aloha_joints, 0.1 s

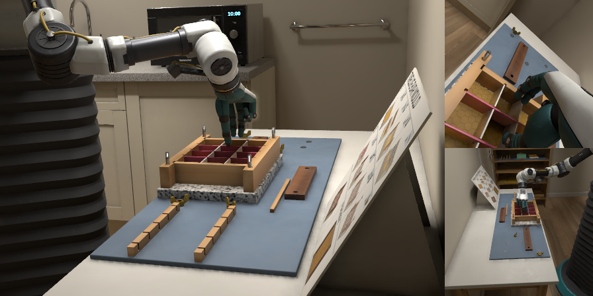R joints 7 47 90 81 -74 -61, 427 -398 98, 6 3 -100, 53 85 6, 54, tips 15 12 124, 24 82 125, 6 82 125, -10 41 65, -22 39 58. Torso joints 454. Base. Camera 103 -1627 387, 23 94 -24, 97 -25 -4
[0.116, 0.826, 1.577, 1.414, -1.295, -1.072, 0.57, 0.015, 0.012, 0.124, 0.024, 0.082, 0.125, 0.006, 0.082, 0.125, -0.010, 0.041, 0.065, -0.022, 0.039, 0.058, 0.454, 0.000, 0.000, 0.000]

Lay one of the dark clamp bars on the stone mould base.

[0.107, 0.833, 1.584, 1.355, -1.202, -0.910, 0.58, 0.015, 0.011, 0.124, 0.024, 0.082, 0.125, 0.006, 0.083, 0.125, -0.010, 0.041, 0.065, -0.021, 0.039, 0.059, 0.454, 0.000, 0.000, 0.000]
